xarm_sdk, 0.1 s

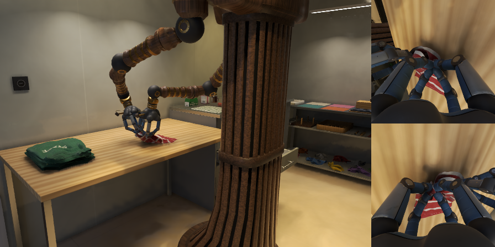R 570 124 881, 25 3 -97, 74 -65 17, 8, tips 0 -15 173, 14 -1 173, 0 12 172, -12 -3 171. L 664 129 881, -52 -3 -86, 56 75 -36, 6, tips 0 14 173, 11 1 171, -2 -11 171, -10 0 171. Base. Camera -742 1118 1319, 68 -70 -22, -71 -70 0
right.set_servo_cartesian([570.3, 124.0, 881.3, 170.1, -10.4, 50.2])
right.set_gripper_position(34)
right.move_thumb(0.0, -15.5, 173.4)
right.move_index(13.7, -1.5, 172.6)
right.move_middle(0.3, 11.9, 171.6)
right.move_ring(-12.1, -2.8, 171.1)
left.set_servo_cartesian([664.2, 129.5, 881.2, -156.9, -21.6, 134.5])
left.set_gripper_position(26)
left.move_thumb(0.0, 14.4, 173.3)
left.move_index(11.2, 1.1, 171.2)
left.move_middle(-1.8, -11.1, 171.5)
left.move_ring(-9.7, 0.2, 170.9)
base.move(0.0, 0.0, 0.0)

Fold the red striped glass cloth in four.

right.set_servo_cartesian([571.0, 123.6, 883.6, 169.7, -10.5, 50.2])
right.set_gripper_position(0)
right.move_thumb(0.0, 4.5, 159.4)
right.move_index(-16.1, -0.4, 150.2)
right.move_middle(0.3, -17.0, 149.6)
right.move_ring(15.6, -0.4, 150.7)
left.set_servo_cartesian([664.4, 129.1, 884.2, -156.9, -21.4, 134.7])
left.set_gripper_position(0)
left.move_thumb(0.0, -4.8, 160.0)
left.move_index(-15.7, 0.0, 150.9)
left.move_middle(0.2, 16.7, 150.0)
left.move_ring(15.3, 0.5, 150.7)
